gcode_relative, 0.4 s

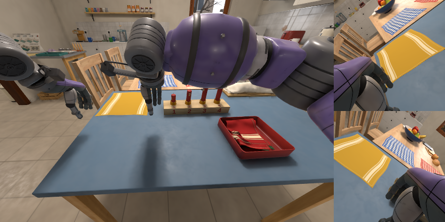R 580 34 115, 1 -1 -100, 100 0 1, 40, tips 15 19 125, 21 75 126, 4 74 126, -13 75 121. L 588 274 102, 0 0 -100, -100 2 0, 40, tips 15 -19 125, 21 -75 125, 4 -74 126, -13 -75 122. Base. Camera 235 -4 335, 82 -4 -57, -5 -100 0

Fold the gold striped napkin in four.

T1 G91 G1 X5.9 Y33.1 Z-1.8 A0.3 B0.2 C-0.6 S40.5
T2 G91 G1 X0.0 Y0.0 Z0.0 A0.0 B0.0 C0.0 S40.1
